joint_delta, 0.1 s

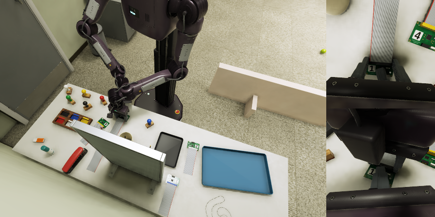R joints 35 24 -111 78 33 -22 -123, 424 41 798, 66 53 -53, 62 -78 1, 0. L joints 8 3 -33 78 -5 -80 -128, 448 50 802, 10 6 -99, 25 -97 -4, 54. Torso joints 868. Base. Camera 691 519 1741, -42 -28 -87, -58 81 2

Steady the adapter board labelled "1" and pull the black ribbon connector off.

R496493500478465491513500 L485497527521486506490486 T499 B500500500
